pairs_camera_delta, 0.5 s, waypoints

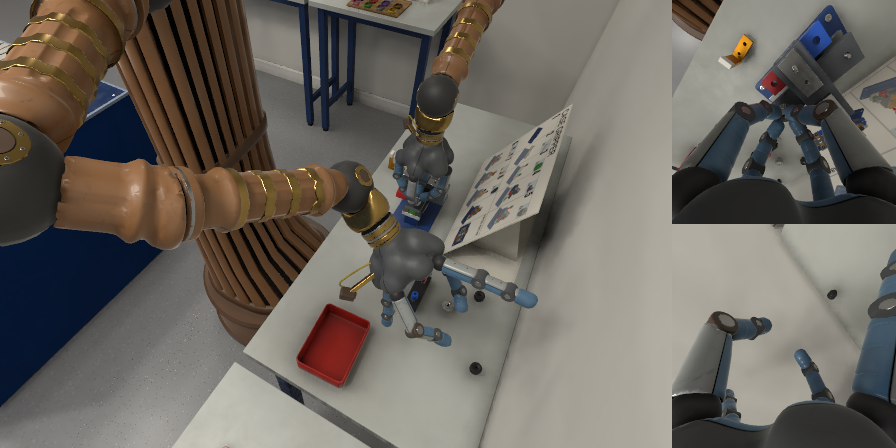R 192 160 651, 62 77 16, 55 -57 61, 55, tips 0 -38 179, 146 0 158, 0 37 179, -146 0 158. L 205 -75 991, 1 63 77, 49 -68 55, 10, tips 0 14 177, 16 -3 179, -3 -16 178, -17 7 178. Base. Camera 845, 0 -63 -78

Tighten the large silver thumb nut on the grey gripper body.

R: position x=+1 y=+1 z=+0 rotation rx=+0.0 ry=+0.0 rz=+0.0 grip=-1 index index_x=-1 index_y=+0 index_z=+0 middle middle_x=+0 middle_y=+0 middle_z=+0 ring ring_x=+0 ring_y=+0 ring_z=+0 | L: position x=-1 y=+10 z=+11 rotation rx=+0.5 ry=+27.7 rz=+34.6 grip=+8 thumb thumb_x=+0 thumb_y=+5 thumb_z=+3 index index_x=+1 index_y=+6 index_z=+1 middle middle_x=+6 middle_y=-3 middle_z=+2 ring ring_x=+0 ring_y=-10 ring_z=+1 | base forward=+0 left=+0 turn_left=+0.0
